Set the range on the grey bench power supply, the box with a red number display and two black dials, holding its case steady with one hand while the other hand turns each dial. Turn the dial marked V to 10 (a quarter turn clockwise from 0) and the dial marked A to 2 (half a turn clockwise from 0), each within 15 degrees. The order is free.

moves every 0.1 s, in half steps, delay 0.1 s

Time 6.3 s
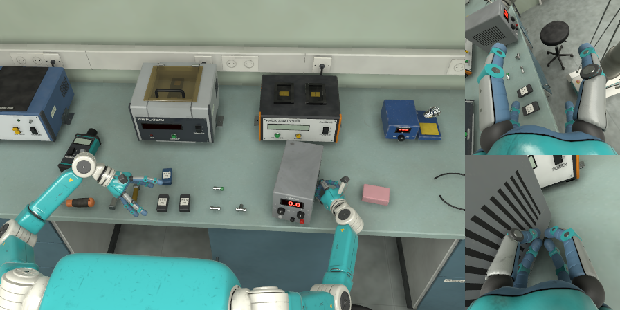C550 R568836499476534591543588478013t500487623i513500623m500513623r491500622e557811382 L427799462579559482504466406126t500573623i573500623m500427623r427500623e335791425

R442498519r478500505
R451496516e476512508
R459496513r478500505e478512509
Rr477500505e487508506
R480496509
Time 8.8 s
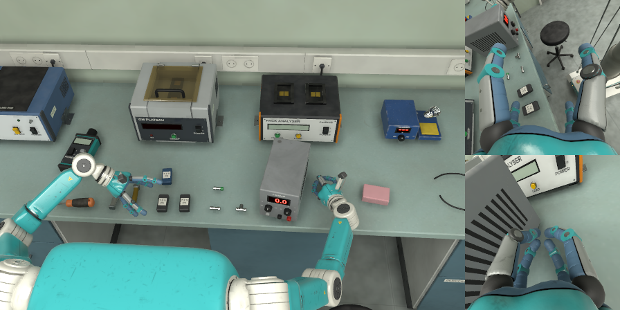C550 R567834501477534591542588478013t500487623i513500623m500513623r487500623e551799388 L426799462579559482503466406126t500573623i573500623m500427623r427500623e336784421

Re489470514 L498496500e503484492
R498496498e492478511 Le501488494
Re497486508 L500496498
hold
hold
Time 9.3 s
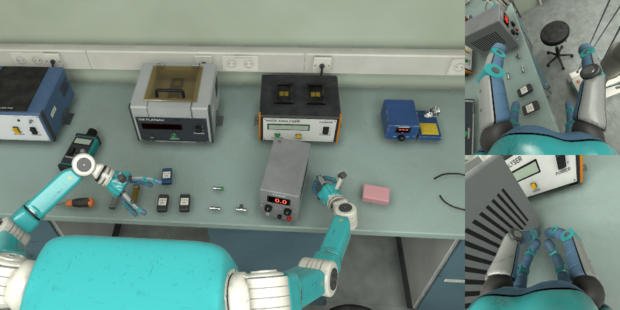C550 R567834501477534591542588478013t500487623i513500623m500513623r487500623e548792391 L426799462579559482503466406126t500573623i573500623m500427623r427500623e337779419

hold
hold
hold
Le482474509
Le468450519
Le468442521
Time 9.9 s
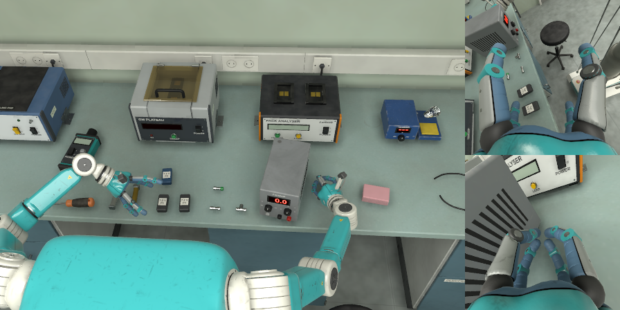C550 R567834501477534591542588478013t500487623i513500623m500513623r487500623e548792391 L426799462579559482503466406126t500573623i573500623m500427623r427500623e335777420

Le474442520
Le479442519
Le483442519
Le487444518
L498496500500498500500e491446517
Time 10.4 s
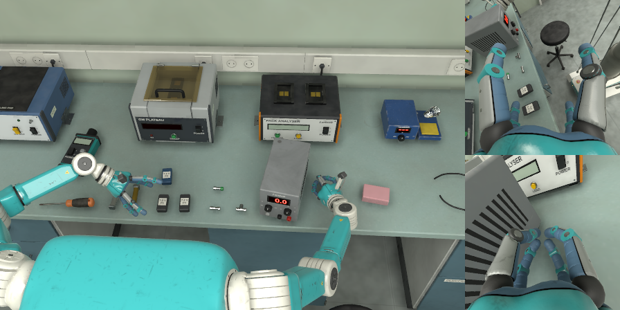C550 R567834501477534591542588478013t500487623i513500623m500513623r487500623e548792391 L426799462579559482503466406126t500573623i573500623m500427623r427500623e329761425

Rt500498500i501500500m500502500r499500500 L500496500e495446517
R508492491501496496500t500490500i510500500m500510500r490500500 L508496501500500498500e504464515
R517484483500492488500t500483500i517500500m500517500r483500500 L518494503503498496500
R535468463500486476500 L539490507510498491500
R550454442502480464500 L563486511514496488500
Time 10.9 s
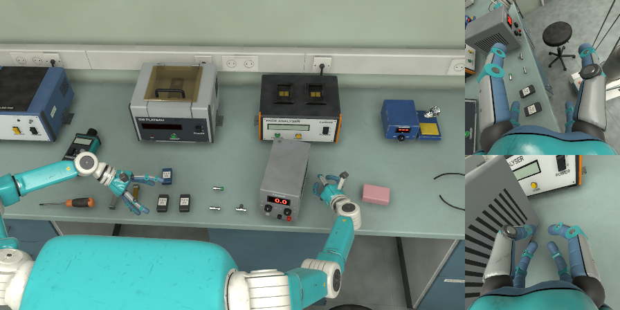C550 R570832499476535590549585480035t500475623i524500623m500523623r476500623e550791390 L429798463580557484504468405126t500573623i573500623m500427623r427500623e328751429

R559448427505478458500 L575482515517496485500
R558448423507482459500 L579480515517496485500
R550450419513488460500 L577480515517494485500
R541452414519494461500 L575476513515492484500
R528458407525504462500e494528390 L575474511515492482500e544512518
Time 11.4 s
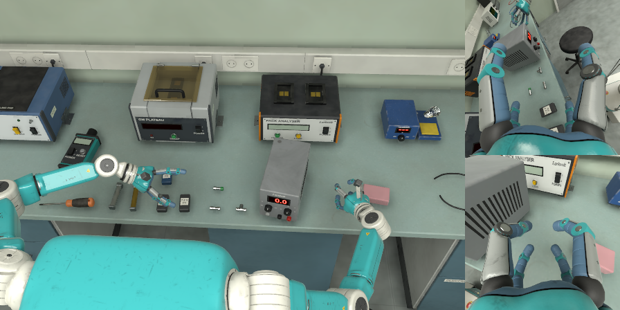C550 R584819478477539589579560494047t500470623i530500623m500530623r470500623e563791369 L450794468588547495504481402126t500573623i573500623m500427623r427500623e339756434

R508466406532512465500 L576476509515492482500e546510516
R479472409532518467500 L575476511515492482500
R449476420528520466500 L573474510513490482500
R424484436520514463500 L574476508513488482500
R406490454511504459500e428524435 L576476507511488482500
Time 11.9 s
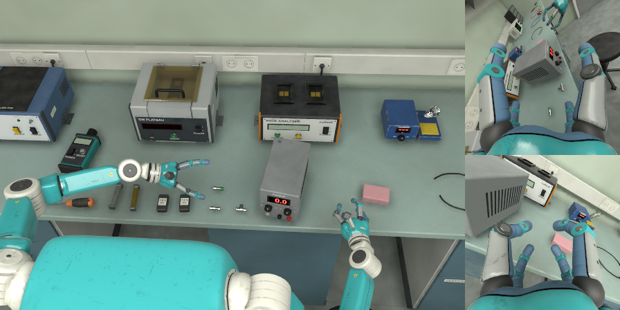C550 R580811455500519598595531494047t500470623i530500623m500530623r470500623e553800339 L471787471595531507510493401126t500573623i573500623m500427623r427500623e352759438

R397500471506496454500e431522454 L578476509511486482500
R397510483502492452500e438518469 L576478509511484482500
R398526491502496450500 L576478507509482481500
R399538497505502448500 L578480505509480481500
R406548502508510453500 L578484507510478479500
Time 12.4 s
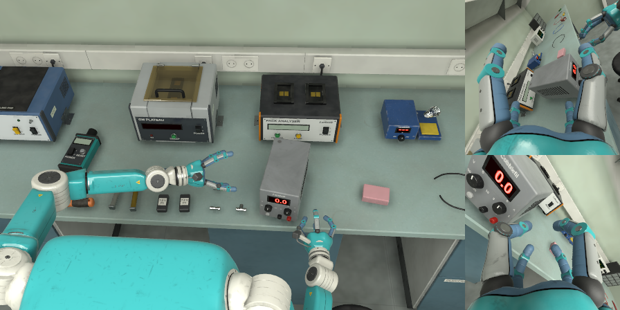C550 R553815449506514599599487495047t500470623i530500623m500530623r470500623e533806327 L492780473596512523523500403126t500573623i573500623m500427623r427500623e370756442

R410558505510518455500 L578488507508474479500
R424552505510520465500 L566494505507476483500
R442540504508518475500 L550496502506480487500
R467524503505514485500 L532500501504486490500
R484512501503508492500 L516498501501492494500
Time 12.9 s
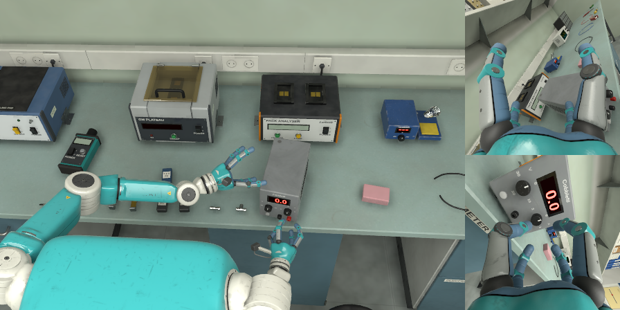C550 R533828451525501597587456478047t500470623i530500623m500530623r470500623e510810329 L510778474591495542542501409126t500573623i573500623m500427623r427500623e392757439

R492504499 L506498499
hold
hold
hold
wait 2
R502498500 L498496498
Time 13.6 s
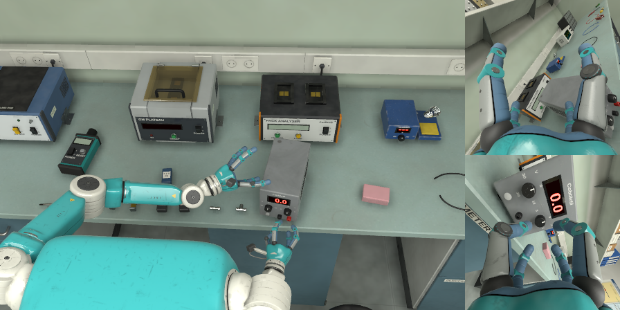C550 R532829451527500596586455476047t500470623i530500623m500530623r470500623e507810330 L511779475589494544544500410126t500573623i573500623m500427623r427500623e395758438

L498494498
hold
hold
R500498502 L506498503
R501500506 L513502506499500504500
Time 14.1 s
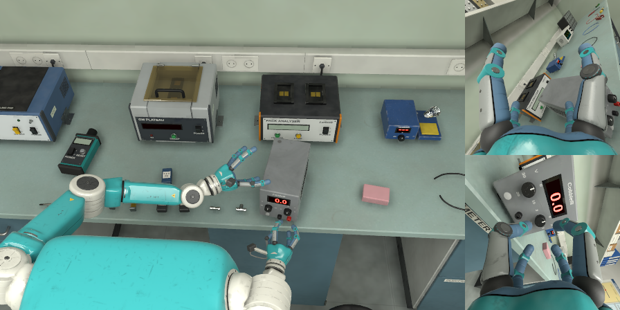C550 R532829451527500596586455476047t500470623i530500623m500530623r470500623e507810330 L511778475590494544544500410126t500573623i573500623m500427623r427500623e395758438

R504500515 L522508512497498508500
R507500521 L530516515494498511500
R506500523500498500500 L528528515494498513500
R506500523 L520536512494498511500
R506500523 L513540506494498509500
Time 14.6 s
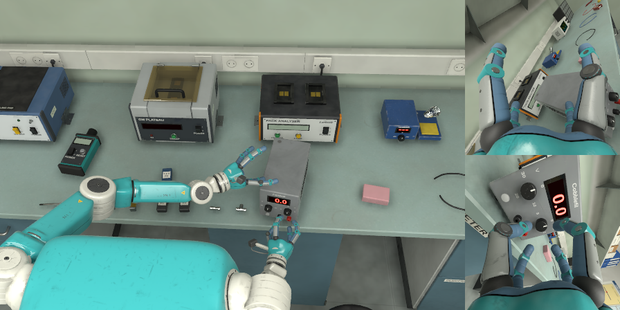C550 R533830456526500596586455476047t500470623i530500623m500530623r470500623e509811335 L517784478589503545545500411126t500573623i573500623m500427623r427500623e403757435

R506500523 L508540503494498509500
R505500519500498498500 L504532503497498508500
R504500513 L502524500497498504500
R501498506 L500516498
L500510498500500502500r491500497
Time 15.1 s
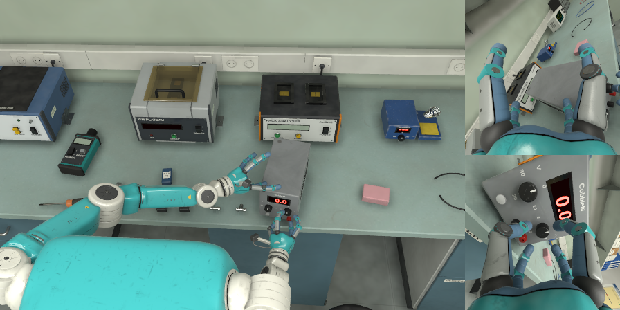C550 R535830461525499597586454477047t500470623i530500623m500530623r470500623e511812340 L519793479588510547547500412126t500573623i573500623m500427623r436500626e408760431

R500498502 Lr487500495
Lr484500494
R502498500 Lr482500493
Lr480500492
R502500500t500505500i496500500m500496500r505500500 Lr478500491
R503500509t500512500i488500500m500488500r513500500 Lr476500490
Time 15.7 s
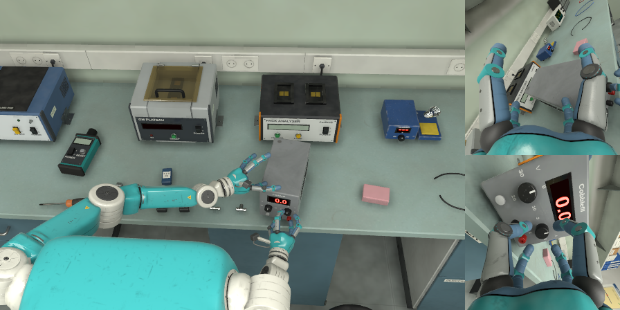C550 R535830461525499597586454477047t500470623i530500623m500530623r470500623e511812341 L519793479588511547547500412126t500573623i573500623m500427623r438500626e409760431

R505498519502502500500t500512500r513500500 Lr475500489
R507498521t500511500i488500500m500488500r512500500 Lr474500488
R507498521t500505498i494500498m500494498r507500497 Lr473500486
R506498513t500512494i484500492m500484492r517500491 Lr471500485
Rt500519488i475500483m500475483r526500482 Lr470500484
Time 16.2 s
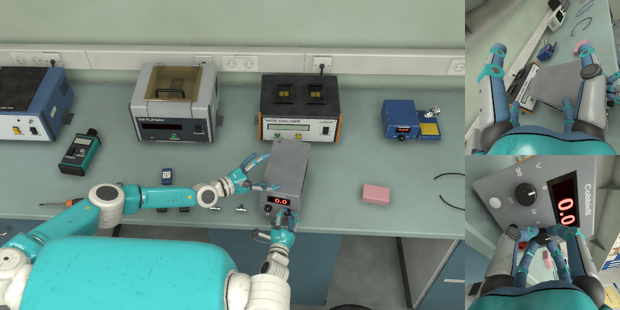C550 R536830466526499597586454476021t500483623i518500623m500517623r484500623e512812345 L519792479588510547547500412126t500573623i573500623m500427623r435500626e409760431

Rt500523485i469500478m500471479r530500478 Lr470500484
Rt500523484i469500477m500471478r531500477 Lr469500482
Rm500471479 Lr468500481
R502496500500500502500t500523485 Lr467500480
R502496500504500515500 Lr466500480
R502496500509502532500 Lr466500479
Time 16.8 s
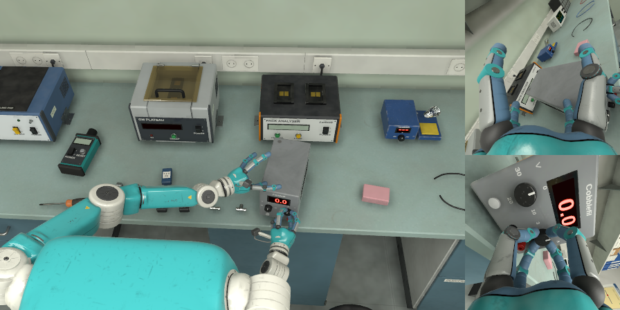C550 R536830466526499597586454477018t500484622i516500621m500515621r485500621e512812345 L519792479588509547547501412126t500573623i573500623m500427623r434500625e409760431

R502496500515502557500 Lr465500478
R504496501523500581500
R504496501525500593500
R504496501524500595500 Lr465500477
R504496501526500596500
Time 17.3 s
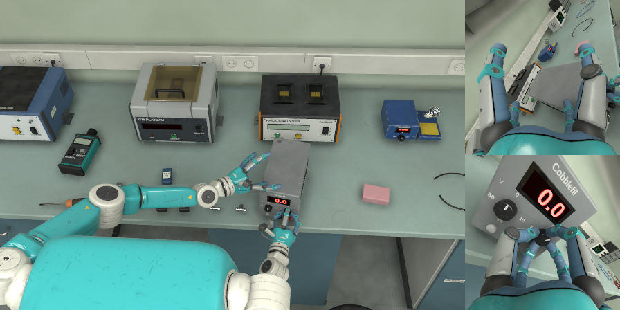C550 R536830466526499596596513474018t500484622i516500621m500515621r485500622e515812345 L519792479588509547547501412126t500573623i573500623m500427623r433500625e409760431

R504496501526500596500 Lr464500476
R504496501526500596500
R506496501524502595500
R506496501524502595500 Lr464500475
R506496501526500596500 Lr464500475
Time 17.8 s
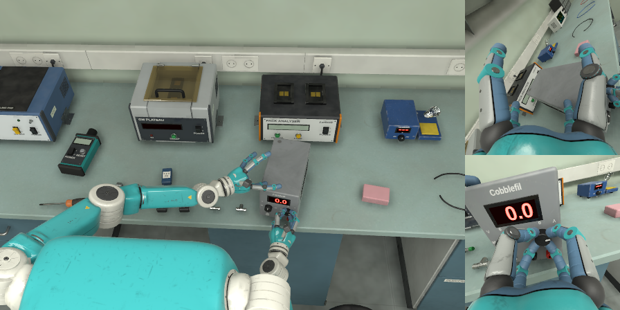C550 R535830466526499597547587488018t500484622i516500621m500516621r485500622e525811345 L519791479588509547547501412126t500573623i573500623m500427623r432500625e409760431

R506496501526500596500 Lr463500474
R506496501526500598500 Lr463500473
R506496501526500598500 Lr462500472
R506496499524500595500e512496502
R506498499524500595500 Lr461500471
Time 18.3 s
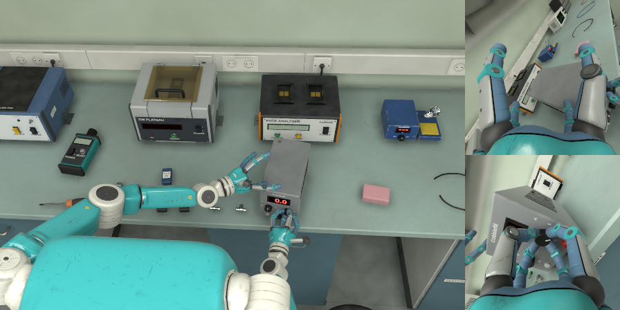C550 R535830466526499597460591512018t500484622i516500621m500516621r485500622e532810346 L519791479588509547547501412126t500573623i573500623m500427623r432500625e409760431

R506498501523502591500
R506498499518502564500
R506498499510500534500
R506498501504500515500
hold
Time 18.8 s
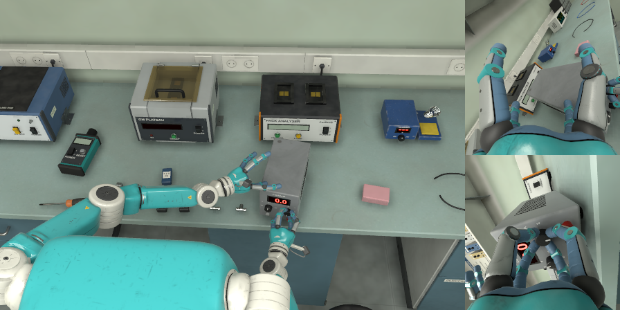C550 R535830466526499597413543524018t500484622i516500621m500516621r485500621e534809347 L519791479588509547547501412126t500573623i573500623m500427623r431500625e409760431

hold
R507498497t500518490i476499485m500477486r524499485
R505498495499500496500t500506497i491500496m500491496r509500496
R503498492498500489500t500499500i501500500m500501500r499500500
R502498488497500483500t500498500i502500500m500502500r498500500
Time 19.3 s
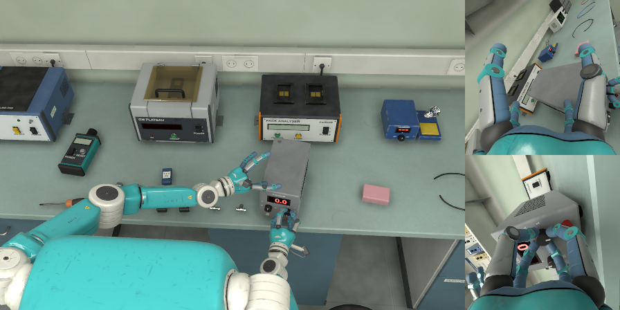C550 R535830466526499597413543524020t500484622i517500622m500517622r484500622e534809346 L519791479588509547547500412126t500573623i573500623m500427623r431500625e409760431

R495498481491502468500t500497500i502500500m500502500r497500500
R486500477486500451500t500495500i503500500m500502499r497500500 Lr462500472
R471500479483500434500t500489500i510500500m500509500r489500500
R460500483479500419500t500490501i510500501m500510501r489500501
R455500492476500413500
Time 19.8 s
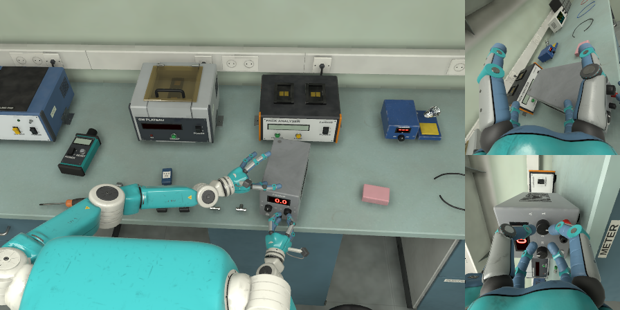C550 R531830461527499596440578517035t500475622i524500622m500524622r477500622e531810342 L519791479588509547547501412126t500573623i573500623m500427623r431500625e409760431

R455498503476500413500t500497501i504500501e448510497
R457498513478500411500m500502500e446510507
R464500520478500413500t500499500i502500500m500502500r498500500
R476498522479500421500i501500500r499500500
R486498520481500432500
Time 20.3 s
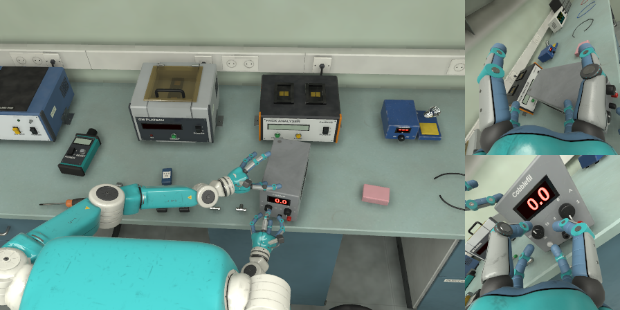C550 R520830463527499596515599497046t500470623i530500623m500530623r470500623e518812342 L519791479588509547547501412126t500573623i573500623m500427623r431500625e409760431

R495500515488500453500
R501500508494500475500
R501498504
hold
hold
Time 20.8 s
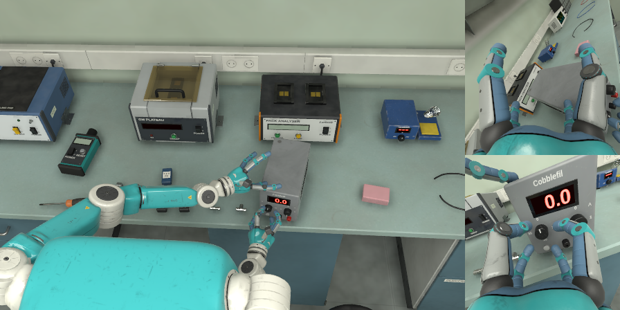C550 R519830466526499596544589489047t500470623i530500623m500531623r470500623e513812345 L519791479588509547547501412126t500573623i573500623m500427623r431500625e409760431

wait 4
R502500502
hold
hold
hold
R500500510t500508500i492500500m500492500r508500500
R501500518498500500500t500512500i489500500m500489500r512500500
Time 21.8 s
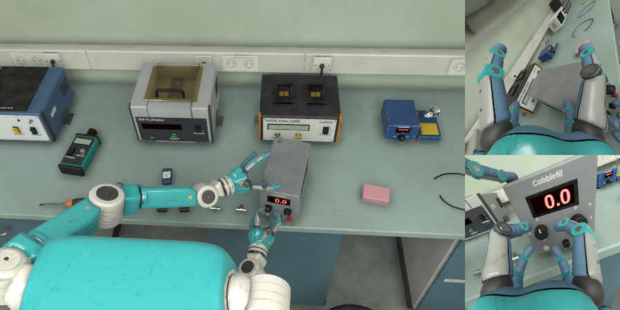C550 R519830466526499596544589489047t500470623i530500623m500531623r470500623e514812345 L519791479588509547547501412126t500573623i573500623m500427623r431500625e409760431

R504500523t500512500i488500500m500489500r512500500
R505500521t500508500i489500500m500489500r511500500
R504500513t500506497i490500496m500490496r510500496 Lr463500473
R501500504t500514492i479500488m500480489r521500488
Rt500523485i469500477m500471479r530500477
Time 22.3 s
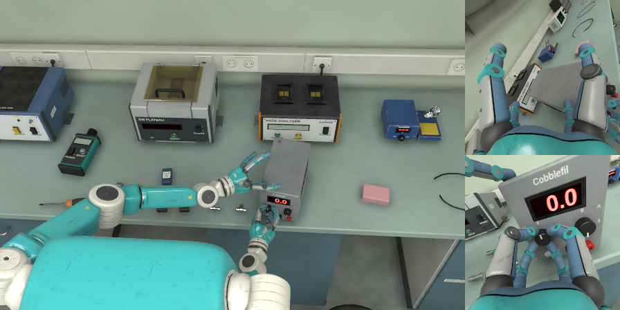C550 R520830470526499596544589489022t500482623i518500623m500517623r483500623e514813349 L519791479588509547547501412126t500573623i573500623m500427623r431500625e409760431

Rt500518490i475500484m500478486r524500484
Rt500516491i477500486m500480488r522500486
R500500500502500502500
R500500500504500513500
R500500500508500528500t500518489i474500483m500476485r525500484
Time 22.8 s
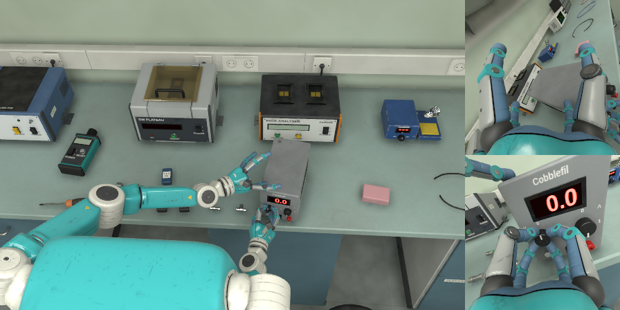C550 R520830471527499596544589489019t500484622i517500622m500516621r485500622e514813350 L519791479588509547547501412126t500573623i573500623m500427623r431500625e409760431

R500500500513500555500t500521487i471500480m500473482r528500481
R502500500519500580500t500523485i468500476m500471479r530500477
R502500500523498589500
R502500500523500591500
R502500500523500591500i469499477r530499477
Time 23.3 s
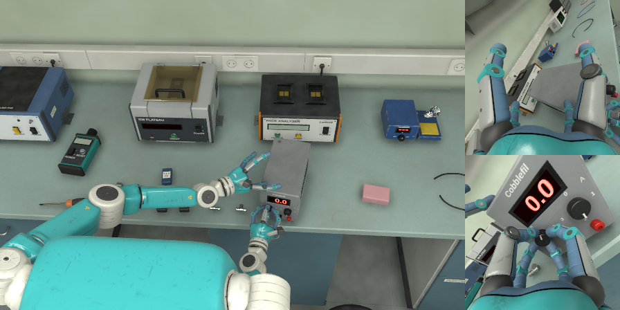C550 R520830471526499596490599504018t500484622i516500622m500516621r485500622e519812350 L519791479588509547547501412126t500573623i573500623m500427623r431500625e409760431

R502500500523500593500
R502500500523500591500
R502500500522500587500
R502500500516500563500
R502502500508500534500
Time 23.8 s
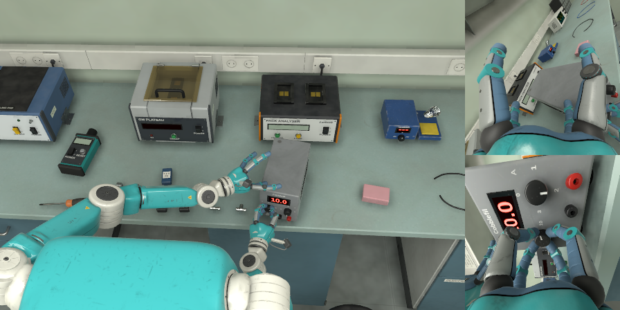C550 R520830471526499596420556522018t500484622i516500622m500516621r485500622e523812352 L519791479588509547547501412126t500573623i573500623m500427623r431500625e409760431

R502502500504500515500
hold
hold
hold
Re508498501
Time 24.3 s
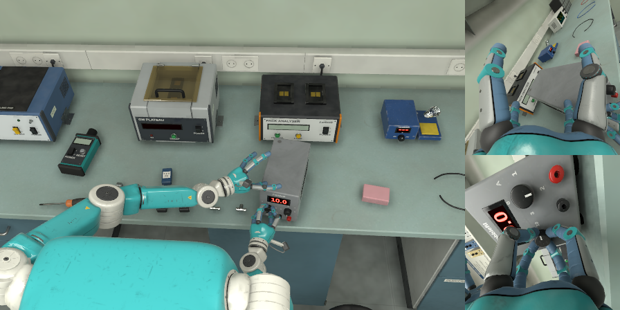C550 R520830471526499596412541524018t500484622i516500622m500516621r485500622e524812352 L519791479588508547547501412126t500573623i573500623m500427623r431500625e409760431

R502500500e523496508
Rt500518490i475499484m500477486r524499484e529494509 Lr464500474
R500500498t500506497i491500496m500491496r509500496
R501500494t500499500i501500500m500501500r499500500 L496512497
R500500490501502496500t500498500i502500500m500502500r498500500 L496510497
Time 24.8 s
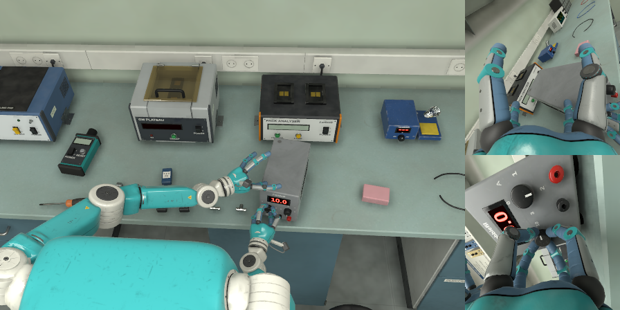C550 R520830471526499596412541524020t500483622i517500622m500517622r484500622e528811353 L519791479588509547547501412126t500573623i573500623m500427623r431500625e409760431

R497500481499506494500t500497500i503500500m500503500r498500500 L496508497
R488496463498514489500t500496500i504500500m500503500r498500499 L494498497r466500475
R480490452497522483500t500490501i510500501m500510501r490500500 L490484496r467500476
R467486454490528474500t500491501i510500501m500510501e445506479 L480460497r471500478
R457482466483532469500t500493501i508500501e430506494 L470438499r478500481
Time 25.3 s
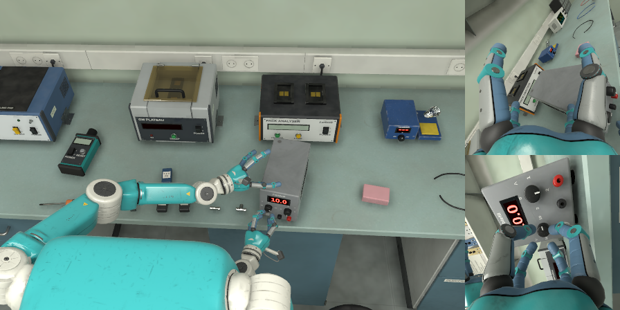C550 R517830462538499592421551534035t500475623i524500623m500524622r476500623e523812348 L518788479588509547547500412126t500573623i573500623m500427623r416500618e407757433

R456482495473528467500m500505500 L457426501r490500490
R458484519467522466500t500498500r498500500 L449426500r516500511
R463486538463514465500 L441432498r521500514
R467488549461508465500i501500500 L440440498r521500513
R475490555459502465500 L449454500
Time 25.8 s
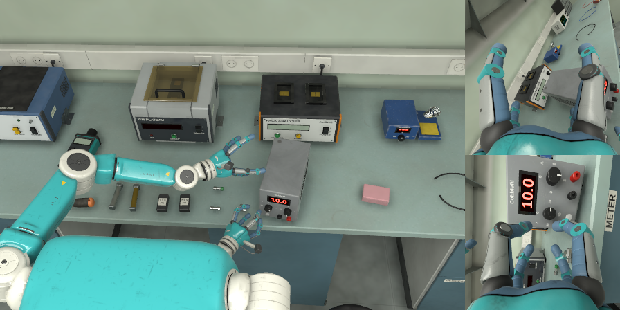C550 R507826465557508582449581528047t500470623i529500623m500530623r470500623e503812353 L505770480588511547547500412126t500573623i573500623m500427623r417500617e393738443

R480494556457498464500e479488565 L462468500r507500504
R486496557459496465500e498488571 L478480498
R488498557459494465500e510488575 L490488498
R493500556459492465500e514484573
R497500556462492463500e516480574
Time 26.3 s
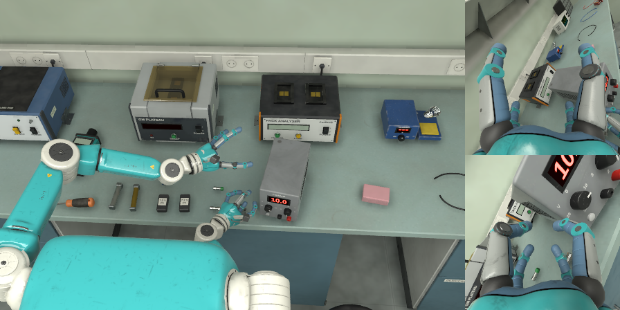C550 R502826481560520578479597492047t500470623i530500623m500531623r470500623e499809371 L498764480588511546547500412126t500573623i573500623m500427623r427500623e384730445

R499502555462490463500e516476572
R501504553461490465500e507474566 L500498498
R505506552461490465500
R505508552461488465500
R508508550461488465500
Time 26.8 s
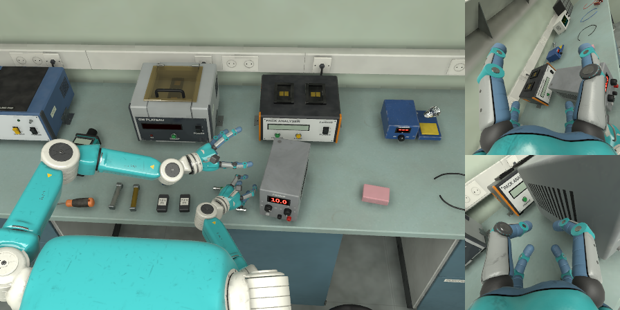C550 R502828496561527574514589456047t500470623i530500623m500531623r470500623e501802390 L498764480588511547547500412126t500573623i573500623m500427623r427500623e384730445

R512510549461488465500
R514512549461488465500
R517514545463488467500
R514512535470490475500
R510508524479492482500
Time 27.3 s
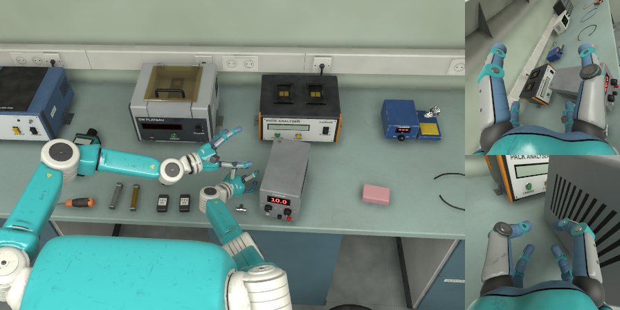C550 R506832509563533570544559433047t500470623i530500623m500531623r470500623e499789408 L498764480588511547547500412126t500573623i573500623m500427623r427500623e384730446

R506504513488496488500
R505500505493498495500
hold
R503498496500500500500
hold
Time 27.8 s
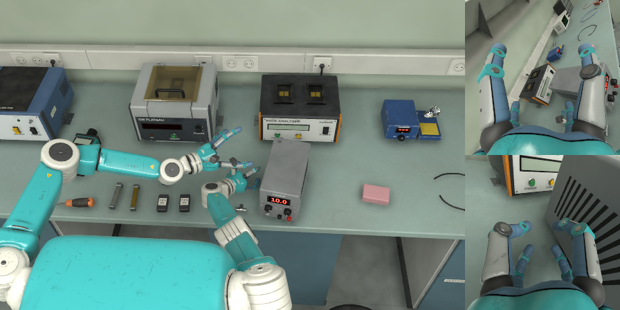C550 R508834512563535569551549429047t500470623i530500623m500531623r470500623e495780415 L498764480588511547547500412126t500573623i573500623m500427623r427500623e384730446

hold
hold
hold
R507502495t500508500i491500500m500492500r508500500
R513504492t500512500i488500500m500489500r512500500
R520506491t500512500i488500500m500489500r512500500
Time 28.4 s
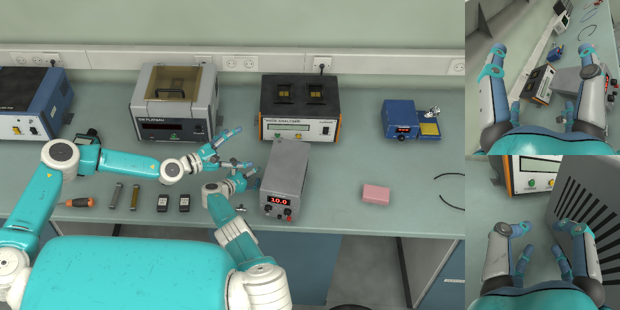C550 R508834512563535570551549429044t500471623i529500623m500529623r471500623e496780415 L498764480588511547547500412126t500573623i573500623m500427623r427500623e384730446

R524506490t500510500i489500500m500488500r511500500
R522506491t500505500i494500500m500495500r505500500
R520504491t500504500i495500500m500495500r505500500
R528500491t500503498i495500497m500496498r504500498
R538500488t500507496i489500494m500490495r511500495
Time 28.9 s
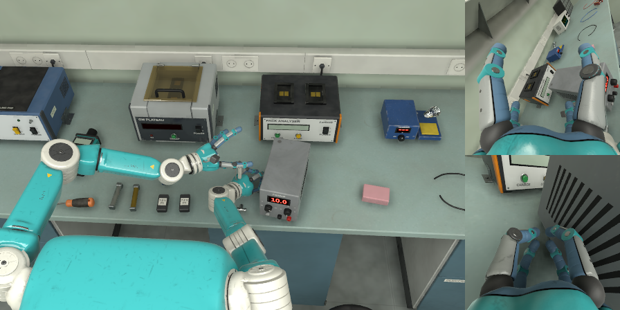C550 R513836510563535570551550429017t500485623i515500624m500516623r484500623e501786411 L498764480588511546547500412126t500573623i573500623m500427623r427500623e384730446

R540498493t500500501i499500500m500498500r501500500
R548496494t500498501i503500502m500504503
R560496496t500497502m500507505
R568498495i504500502m500508504
R570502494i504500502m500510504
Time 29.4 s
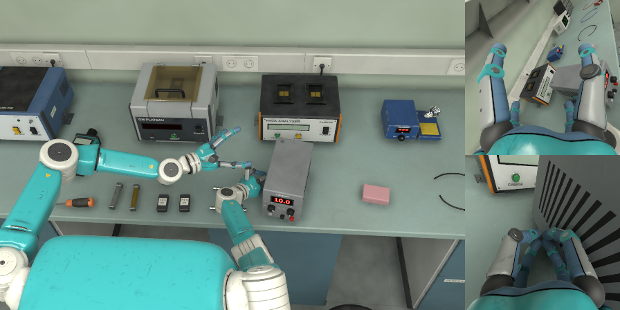C550 R520836509563535570550551430007t500487623i510500622m500507621r488500623e507791407 L497764480588510546547500412126t500573623i573500623m500427623r427500623e384730446

R572504494i505500502m500512504
R574506492498498498500i505500502m500514504
R574506492i505500502m500515504
R575506490i505500502m500516504
R573504490i506500502m500517505
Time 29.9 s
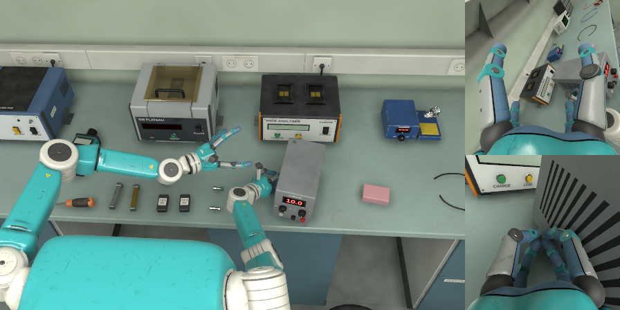C550 R530836508563535569550550429007t500487623i511500623m500507621r487500623e514793404 L497764480588510547547500412126t500573623i573500623m500427623r427500623e384730446

R573504490m500518505
R572502492m500518505
R575502490m500518505
R573502490i504500501m500518504
R573502490m500518504
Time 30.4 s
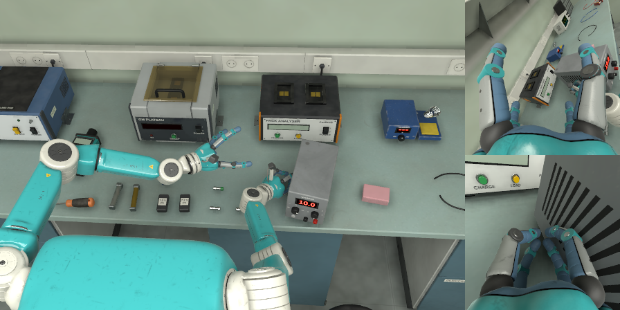C550 R540836507563535570550551430010t500487623i515500624m500510622r487500623e520795402 L497764480588510546547500412126t500573623i573500623m500427623r427500623e384730446

R571502490i502500500m500518504
R567500489i501500500m500518504
R556500491i499500500m500517504
R546500492i498500500
Ri497500499
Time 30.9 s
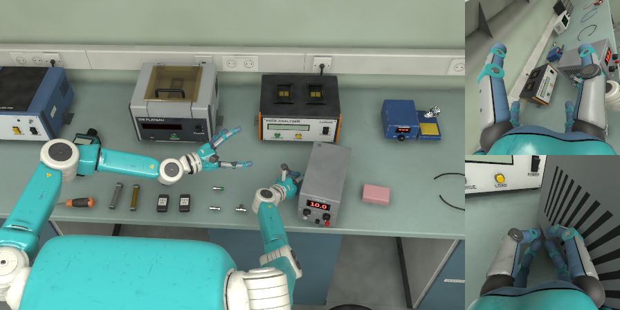C550 R550836506562535570550551430014t500487623i516500624m500514623r487500623e526795400 L497764480588510546547500412126t500573623i573500623m500427623r427500623e384730446

R523500494m500515504
R511500496m500514504
R500498500
R490496500m500511503 L500498498
R490494500m500507501
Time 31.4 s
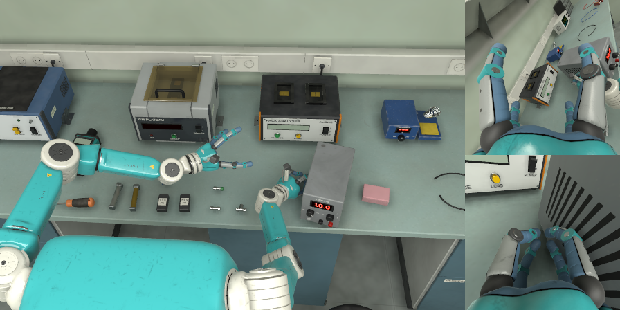C550 R552836506563535569550550429020t500487623i514500623m500520625r487500623e526795401 L498764480588511547547500412126t500573623i573500623m500427623r427500623e384730446

Rm500499500
R498496500m500490497
Rm500488497
R498496500t500496500i504500500m500495497r495500500
R488494500t500487500i513500500m500508498r487500500
